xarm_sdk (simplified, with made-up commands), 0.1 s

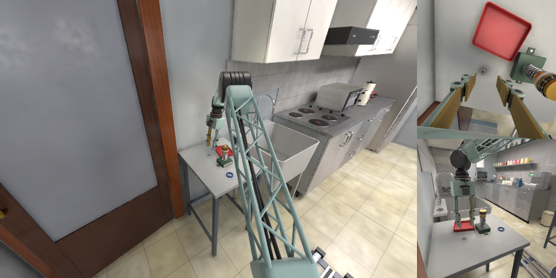R 932 -424 104, 1 15 -99, -100 -7 -2, 58. Camera 56 161 780, 73 -47 -51, -54 -84 0
arm.set_servo_cartesian([932.3, -424.3, 104.4, -178.6, 8.8, -85.5])
arm.set_gripper_position(282)

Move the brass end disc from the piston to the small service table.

arm.set_servo_cartesian([918.8, -428.8, 148.4, -179.4, 4.9, -77.1])
